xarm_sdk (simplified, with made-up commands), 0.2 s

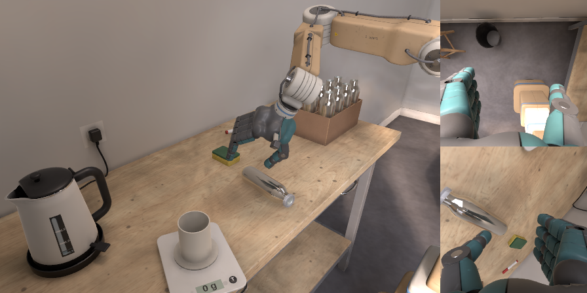R 342 -595 1048, 10 -49 -87, 59 -68 45, 99, tips 0 -64 181, 43 61 184, 14 61 184, -14 61 184, -43 61 184. L 654 241 950, 0 0 -100, 0 -100 0, 156, tips 0 97 180, 43 -93 183, 14 -93 183, -14 -93 183, -43 -93 183. Camera 967 -87 1513, -61 -63 -48, -71 70 -2
right.set_servo_cartesian([341.9, -595.2, 1048.1, 152.7, 12.5, 34.5])
right.set_gripper_position(537)
right.move_thumb(0.0, -63.6, 180.6)
right.move_index(42.7, 61.0, 183.5)
right.move_middle(14.2, 61.0, 183.5)
right.move_ring(-14.2, 61.0, 183.5)
right.move_little(-42.7, 61.0, 183.5)
left.set_servo_cartesian([653.5, 241.5, 949.9, -179.9, 0.1, 0.1])
left.set_gripper_position(850)
left.move_thumb(0.0, 96.6, 180.2)
left.move_index(42.7, -93.4, 183.4)
left.move_middle(14.2, -93.4, 183.4)
left.move_ring(-14.2, -93.4, 183.4)
left.move_little(-42.7, -93.4, 183.4)

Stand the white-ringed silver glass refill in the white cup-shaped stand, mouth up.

right.set_servo_cartesian([337.6, -582.8, 1041.4, 158.6, 14.7, 42.9])
right.set_gripper_position(542)
right.move_thumb(0.0, -64.2, 180.5)
right.move_index(42.7, 61.4, 183.5)
right.move_middle(14.2, 61.4, 183.5)
right.move_ring(-14.2, 61.4, 183.5)
right.move_little(-42.7, 61.4, 183.5)
left.set_servo_cartesian([653.4, 241.7, 949.9, -180.0, 0.1, 0.1])
